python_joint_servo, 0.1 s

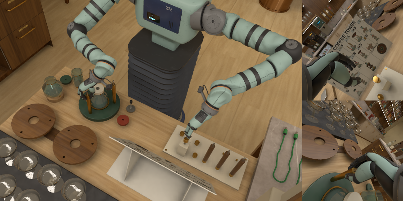R joints 51 31 -57 102 79 -144 165, 474 -130 150, -1 1 -100, 69 -72 -1, 10, tips 14 28 105, 18 51 105, 3 51 105. L joints 37 98 -51 123 73 -44 54, 422 358 230, 0 0 -100, -98 21 0, 30, tips 10 -18 104, 17 -61 106, 3 -61 105. Torso joints 310. Base. Camera 1004 438 1115, -56 -26 -79, -51 85 8
right.servo_j([0.896, 0.538, -1.000, 1.780, 1.385, -2.516, 2.878])
right.gripper.move(0.010)
right.move_thumb(0.014, 0.028, 0.105)
right.move_index(0.018, 0.051, 0.105)
right.move_middle(0.003, 0.051, 0.105)
left.servo_j([0.650, 1.710, -0.896, 2.154, 1.278, -0.766, 0.938])
left.gripper.move(0.030)
left.move_thumb(0.010, -0.018, 0.104)
left.move_index(0.017, -0.061, 0.106)
left.move_middle(0.003, -0.061, 0.105)
torso.move(0.310)
base.move(0.000, 0.000, 0.000)

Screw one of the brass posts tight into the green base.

right.servo_j([0.905, 0.525, -1.000, 1.764, 1.449, -2.594, 2.987])
right.gripper.move(0.000)
right.move_thumb(0.014, 0.044, 0.099)
right.move_index(0.017, 0.041, 0.101)
right.move_middle(0.004, 0.046, 0.103)
left.servo_j([0.651, 1.712, -0.894, 2.159, 1.276, -0.768, 0.943])
left.move_middle(0.004, -0.061, 0.106)
